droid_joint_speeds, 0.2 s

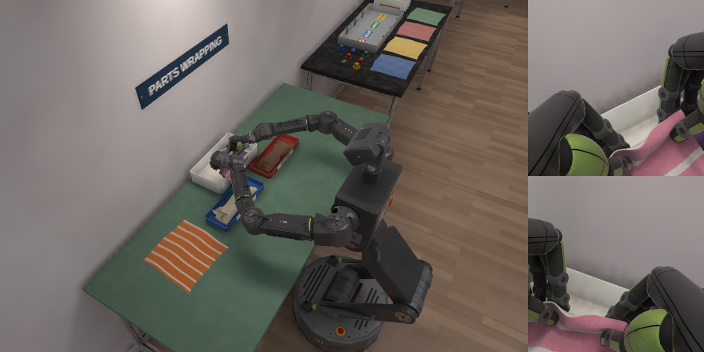R joints 89 23 -92 68 61 -34 65, 708 -33 125, 23 44 -87, 96 3 27, 0, tips 15 37 126, 21 53 126, 4 51 127, -13 47 122, -28 49 110. L joints 80 20 -73 68 49 -50 55, 706 38 125, 23 -33 -92, -97 4 -26, 0, tips 15 -36 125, 21 -50 125, 4 -47 126, -13 -47 122, -28 -49 109. Torso joints 345. Base. Camera -160 1021 1407, 37 -58 -73, -85 -53 -1

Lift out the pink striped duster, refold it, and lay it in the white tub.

[-0.15, -0.12, 0.00, -0.29, -0.03, 0.22, -0.13, 1.00, 0.000, 0.000, 0.000, 0.000, 0.000, 0.000, 0.000, 0.000, 0.000, 0.000, 0.000, 0.000, 0.000, 0.000, 0.000, -0.13, -0.10, 0.00, -0.26, -0.08, 0.28, -0.09, 1.00, 0.000, 0.000, 0.000, 0.000, 0.000, 0.000, 0.000, 0.000, 0.000, 0.000, 0.000, 0.000, 0.000, 0.000, 0.000, 0.000, 0.000, 0.000, 0.00]
